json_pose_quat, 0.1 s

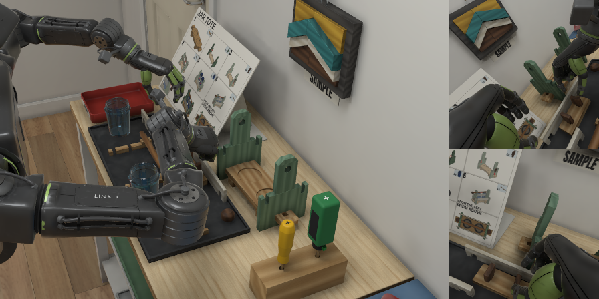R 495 114 91, -2 41 -91, 100 10 3, 18, tips 15 23 125, 15 70 125, 6 43 74, -10 40 66, -22 39 59. L 458 260 178, 21 -18 -96, -86 42 -27, 36, tips 15 -21 124, 21 -73 125, 5 -73 125, -13 -73 121, -27 -75 109. Base. Camera 167 -993 916, 28 77 -57, 94 -33 2
{"right": {"position": [0.495, 0.114, 0.091], "rotation": [0.145, -0.656, -0.726, -0.149], "gripper": 0.018, "thumb": [0.015, 0.023, 0.125], "index": [0.015, 0.070, 0.125], "middle": [0.006, 0.043, 0.074], "ring": [-0.010, 0.040, 0.066], "little": [-0.022, 0.039, 0.059]}, "left": {"position": [0.458, 0.260, 0.178], "rotation": [0.041, -0.519, 0.843, -0.134], "gripper": 0.036, "thumb": [0.015, -0.021, 0.124], "index": [0.021, -0.073, 0.125], "middle": [0.005, -0.073, 0.125], "ring": [-0.013, -0.073, 0.121], "little": [-0.027, -0.075, 0.109]}, "base": [0.000, 0.000, 0.000]}

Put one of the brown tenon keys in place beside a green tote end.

{"right": {"thumb": [0.014, 0.024, 0.124], "little": [-0.021, 0.039, 0.059]}, "left": {"position": [0.444, 0.272, 0.170], "rotation": [0.011, -0.581, 0.800, -0.152], "gripper": 0.037, "middle": [0.005, -0.072, 0.125], "ring": [-0.013, -0.073, 0.122]}}
